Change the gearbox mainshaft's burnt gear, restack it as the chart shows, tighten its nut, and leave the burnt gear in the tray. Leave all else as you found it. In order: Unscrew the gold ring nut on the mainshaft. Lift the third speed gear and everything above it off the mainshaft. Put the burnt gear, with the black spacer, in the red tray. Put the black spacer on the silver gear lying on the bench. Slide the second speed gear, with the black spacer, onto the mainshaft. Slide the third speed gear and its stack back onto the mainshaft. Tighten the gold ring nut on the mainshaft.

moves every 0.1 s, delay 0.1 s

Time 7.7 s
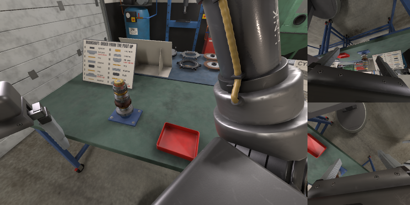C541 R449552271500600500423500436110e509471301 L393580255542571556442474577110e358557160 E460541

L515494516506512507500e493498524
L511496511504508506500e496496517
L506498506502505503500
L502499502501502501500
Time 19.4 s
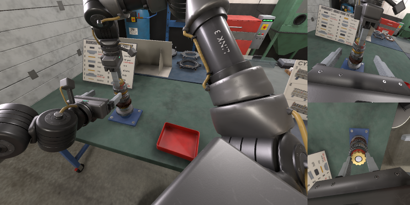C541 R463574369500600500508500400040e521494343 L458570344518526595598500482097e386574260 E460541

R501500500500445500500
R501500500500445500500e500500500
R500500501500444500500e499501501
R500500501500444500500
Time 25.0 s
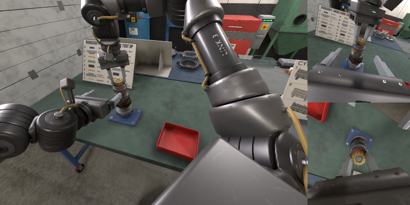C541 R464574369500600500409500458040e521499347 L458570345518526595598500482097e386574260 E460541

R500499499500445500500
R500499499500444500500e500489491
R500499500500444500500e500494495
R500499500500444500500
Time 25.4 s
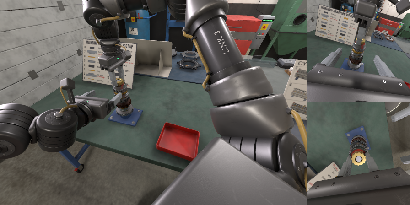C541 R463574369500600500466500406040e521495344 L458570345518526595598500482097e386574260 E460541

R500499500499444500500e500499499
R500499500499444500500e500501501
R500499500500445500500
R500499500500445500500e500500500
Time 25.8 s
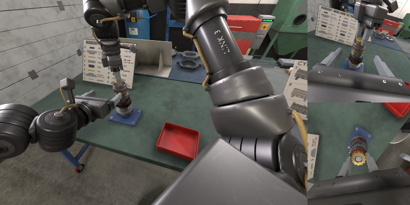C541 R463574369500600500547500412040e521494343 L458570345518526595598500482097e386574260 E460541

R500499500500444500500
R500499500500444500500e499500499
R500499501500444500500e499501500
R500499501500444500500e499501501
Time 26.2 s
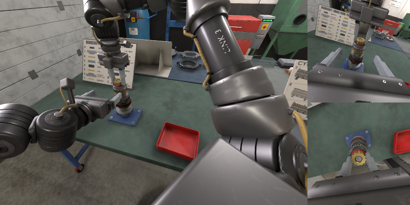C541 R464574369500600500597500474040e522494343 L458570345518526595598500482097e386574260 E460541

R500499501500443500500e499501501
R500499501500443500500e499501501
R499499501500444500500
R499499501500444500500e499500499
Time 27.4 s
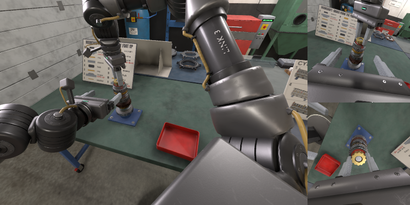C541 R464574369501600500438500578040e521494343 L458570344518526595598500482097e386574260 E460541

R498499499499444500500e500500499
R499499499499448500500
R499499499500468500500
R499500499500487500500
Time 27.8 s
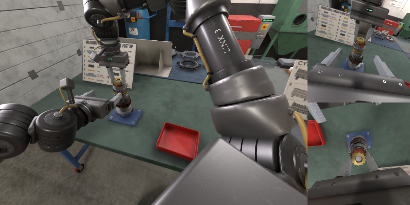C541 R463574369500600500401500513040e521493342 L458570344518526595598500482097e386574260 E460541

hold
L501500500
R499500499500504500510
R499500499500523500509
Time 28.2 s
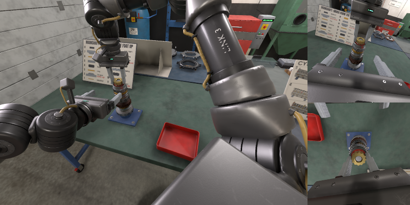C541 R463574369500600500400500508040e521493341 L458570344518526595598500482097e386574260 E460541

R499500499500544500500
R500500500500554500500
R501500500500554500500
R501500500500555500500e501505504
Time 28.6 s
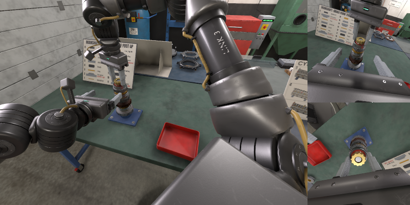C541 R463574369500600500424500565049e521495344 L458570345518526595598500482097e386574260 E460541

R500500500500554500500
R500499499500555500500e500501501
R500500500500554500500e500499500
R500500500500554500500e500498498
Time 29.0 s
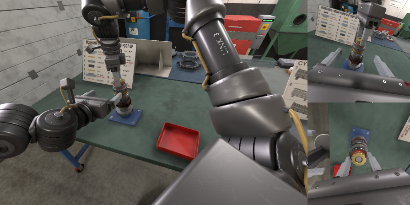C541 R464574369500600500495500600049e522497345 L458570345518526595598500482097e386574260 E460541

R500500500500554500500e500499499
R500499500500555500500e500499499
R500499500500554500500
R500500500500554500500e500501501
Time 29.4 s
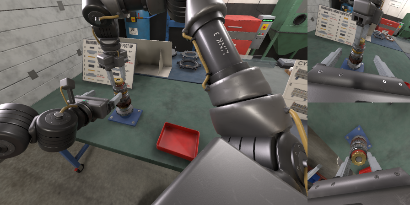C541 R463573369500600500569500572049e522497345 L458570345518526595598500482097e386574260 E460541

R501500500500554499500e499497498
R500500499500554499500e499498498
R500500499501554500500e500499499
R500500500501554500500e501500500
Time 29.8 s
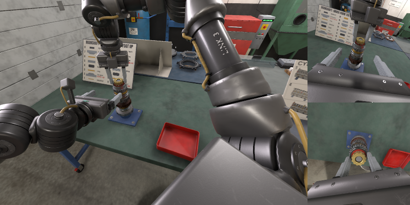C541 R463574369500600500600500500049e521497345 L458570345518526595598500482097e386574260 E460541

R500499500500554500500e500500500 L500499500
R500500500500555500500e500501501
R500500500500555500500e500500500
R500500500500554500500e500499499
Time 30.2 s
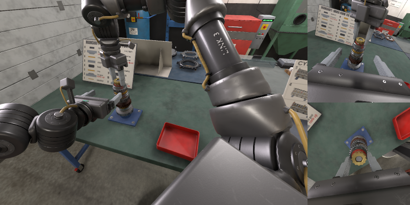C541 R463574369500600500569500427049e521497345 L458570344518526595598500482097e386574260 E460541

R500500499500554500500e500500500
R500500499500554500500e500499500
R500500500500554500500 L500500500
R500499500500554500500e500501500
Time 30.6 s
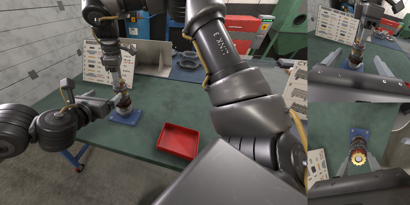C541 R463574369500600500495500400049e521497345 L458570344518526595598500482097e386574260 E460541

R500500500500551500478
R500500500500531500500
R501500500500506500500e501498499
R501500500500478500500
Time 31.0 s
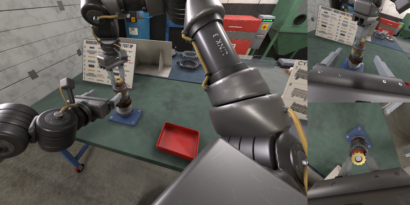C541 R463574370500600500442500419041e521498346 L458570345518526595598500482097e386574260 E460541

R500500499500458500500
R500500499500449500500
R501500500500446500500
R501500500500446500500
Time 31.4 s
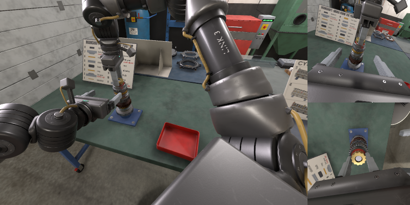C541 R463574369500600500498500400040e521495344 L458570345518526595598500482097e386574260 E460541

R501500500500446500500e500499499 L500501500500500500497
R501500500500447500500 L501509502
R500500501500448500500e499500500 L502519504
R500500501500447500500e499500500 L503529509
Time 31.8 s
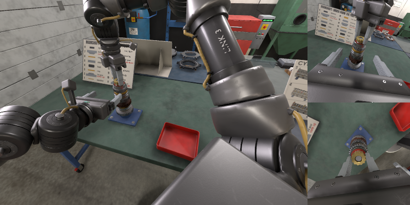C541 R463573369500600500571500429040e521494343 L458573345518526595598500482094e386575260 E460541

R500500501500447500500e499501501 L504537514
R500500501500446500500e499501501 L505540522
R500500501500447500500 L506537528
R499500501500447500500e498500500 L506529532
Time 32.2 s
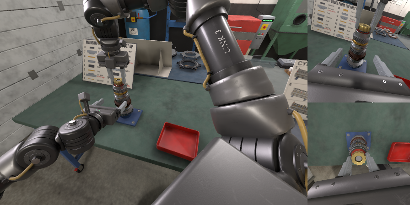C541 R464574369500600500600500500040e522494343 L460588353517527595598500482094e389590257 E460541

R499500501500446500500 L505521534
R499500501500446500500e498501500 L506512534
R498500501500446500500e499503501 L506505533
R498500501500447500500 L505501528
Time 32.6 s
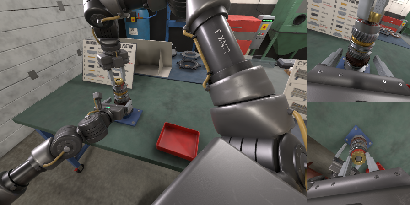C541 R464573369500600500570500571040e521494343 L463596367518526595598500482094e396593261 E460541

R498500501500447500500e499500500 L503499521
R498500500500447500500e501501501 L501499511
R498500500500447501500e501501501 L500499504500500500460
R498500500500447501500e500501501 L500500500500500500460
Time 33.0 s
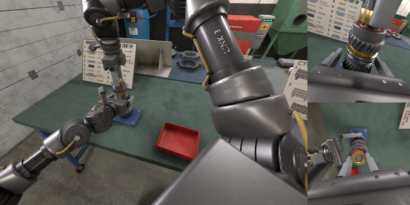C541 R464573369501600500499500600040e521494342 L464596374518526595598500482094e402591265 E460541

R498500500500446500500e500500500 L500499499500500500460
R498499499500449500500e500501501 L500500500500500500460
R498499499500451500500 L499500500500500500490
R499499499499452500500 L499500500500500500490
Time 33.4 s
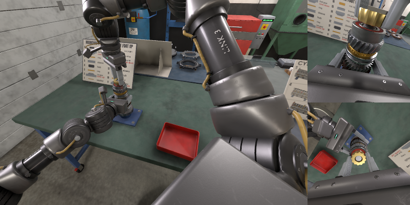C541 R464573369501600500430500571040e521494343 L464596374518526595598500482072e402591265 E460541

R499498499499456500500 L499500500500500500490
R499498499500473501500
R499499499500490500500
hold
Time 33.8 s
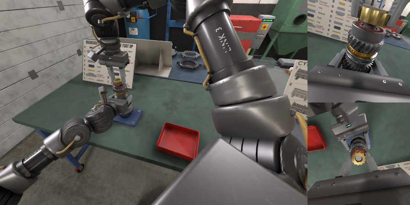C541 R464573369500600500404500528040e521492340 L464596374518526595598500482072e402591265 E460541

hold
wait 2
R499500499
R499501499500500501526
hold
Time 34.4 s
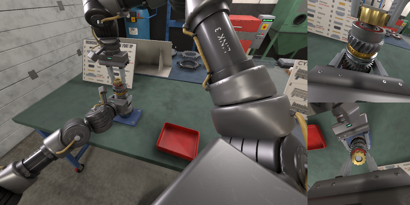C541 R463573369501600500404501527040e520491340 L464596374518526595598500482072e402591265 E460541

R500499500499501501540
R503495502498503502540
R507492506496506504532 L499499500
R512489510493508507500 L499493500
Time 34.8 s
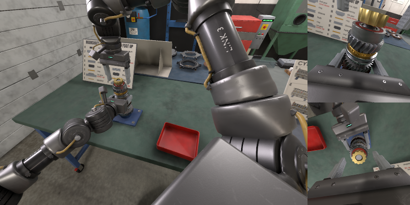C541 R464572370498600498405498530089e522492341 L465596374518526595598500482072e402591266 E460541

R517489514490510510500 L499484500
R520493516489511511500 L500469500
R521499516489512510500 L500454500
R519506514488511509500 L499446500
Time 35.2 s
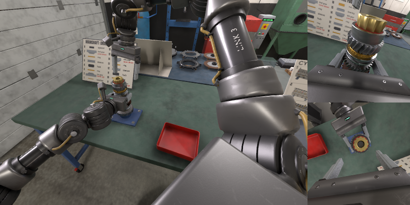C541 R472569376482597485411491545099e536494346 L465591373518528594598500481072e402588266 E460541

R517513513487511509500 L499445500
R515519511487511509500 L499448499
R513522509487511509500 L499451496
R509525506486510508500 L498461489
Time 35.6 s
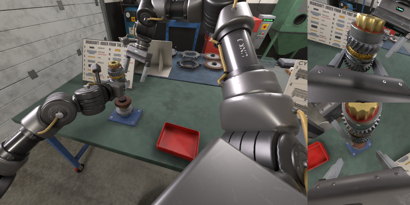C541 R479575382466590472421489561099e550505355 L464573374517528594598500482072e402579270 E460541

R506526503486510508500 L499473480
R502527499486509507500 L496484469
R499525497486508507500 L495489461
R497520496488507505500 L494491454
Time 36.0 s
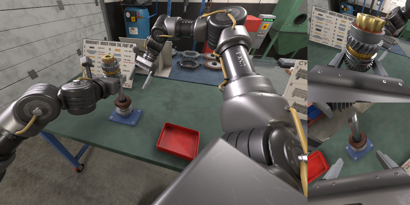C541 R481587383452578459432496573099e560520361 L462566364517527595598500482072e399575269 E460541

R497513495492505504500 L493491452
R498506496 L494491452
R500501497499501501500 L495492457
L495492467e484476494
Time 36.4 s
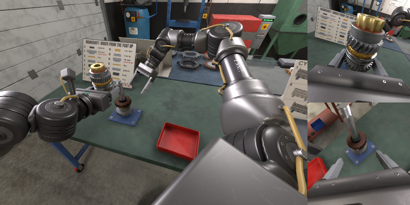C541 R480592383446571455436500577099e564530364 L459566345518527595598500482072e393576264 E460541

L497493478e484472495
L499494489e491479497
R501499499 L500494496e497490500
Le498496501
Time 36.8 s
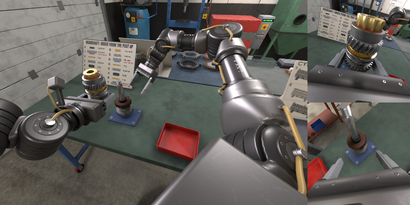C541 R480593383446571455436500577099e564530364 L457566337518527595598500482072e387569262 E460541

L501493498
hold
L501495497502500500500
hold
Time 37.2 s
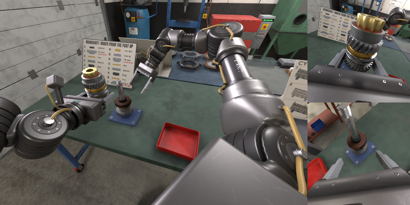C541 R480592383446571455436500577099e564530364 L457565337518527595598500482072e387567262 E460541

hold
hold
hold
L501495497
R500498497 L501495496
